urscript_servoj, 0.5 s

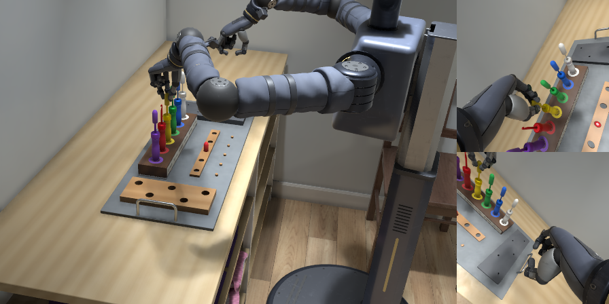R joints 89 56 -79 114 -107 69 -144, 539 -187 227, 0 0 -100, 92 40 0, 11, tips 17 28 106, 18 66 108, 6 44 74, -10 40 66, -21 39 59. L joints 90 46 -85 102 68 -64 37, 598 150 202, 2 1 -100, -92 39 -2, 5, tips 15 -35 125, 24 -53 125, 7 -58 125, -10 -42 58, -22 -41 52. Torso joints 686. Base. Camera -101 1437 854, 32 -81 -50, -92 -39 5
servoj([1.5618, 0.9857, -1.3803, 1.9816, -1.8626, 1.2032, -2.5168]) # right
rq_move(225) # right
set_thumb([0.017, 0.028, 0.106]) # right
set_index([0.018, 0.066, 0.108]) # right
set_middle([0.006, 0.044, 0.074]) # right
set_ring([-0.010, 0.040, 0.066]) # right
set_little([-0.021, 0.039, 0.059]) # right
servoj([1.5697, 0.7974, -1.4814, 1.7738, 1.1915, -1.1184, 0.6408]) # left
rq_move(241) # left
set_thumb([0.015, -0.035, 0.125]) # left
set_index([0.024, -0.053, 0.125]) # left
set_middle([0.007, -0.058, 0.125]) # left
set_ring([-0.010, -0.042, 0.058]) # left
set_little([-0.022, -0.041, 0.052]) # left
set_torso([0.686])
set_base([0.000, 0.000, 0.0000])

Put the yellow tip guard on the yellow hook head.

rq_move(224) # right
set_middle([0.006, 0.044, 0.075]) # right
set_ring([-0.010, 0.040, 0.065]) # right
servoj([1.5742, 0.7965, -1.4780, 1.7716, 1.1969, -1.1283, 0.6422]) # left
rq_move(223) # left
set_thumb([0.015, -0.031, 0.125]) # left
set_index([0.024, -0.057, 0.126]) # left
set_middle([0.006, -0.062, 0.126]) # left
set_ring([-0.011, -0.042, 0.058]) # left
set_little([-0.021, -0.040, 0.053]) # left
set_base([0.000, 0.000, -0.0001])
